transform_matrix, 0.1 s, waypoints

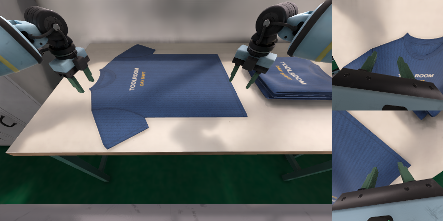R 614 -292 899, 0 0 -100, -62 -79 0, 56. L 609 319 891, 0 0 -100, 97 -23 0, 57. Base. Head 0 52. Camera 213 0 1228, 62 0 -79, 0 -100 0
right matrix: 0.786 -0.618 0.002 0.614 -0.618 -0.786 0.003 -0.292 -0.001 -0.004 -1.000 0.899; gripper: 0.056
left matrix: 0.226 0.974 -0.002 0.609 0.974 -0.226 -0.004 0.319 -0.004 -0.001 -1.000 0.891; gripper: 0.057
base: 0.000 0.000 0.000
head: 0.000 0.908

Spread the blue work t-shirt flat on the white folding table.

right matrix: 0.728 -0.686 0.002 0.615 -0.686 -0.728 0.003 -0.293 -0.001 -0.004 -1.000 0.893
left matrix: 0.239 0.971 -0.002 0.610 0.971 -0.239 -0.005 0.319 -0.005 -0.001 -1.000 0.886
base: 0.000 0.000 0.001
head: -0.011 0.910
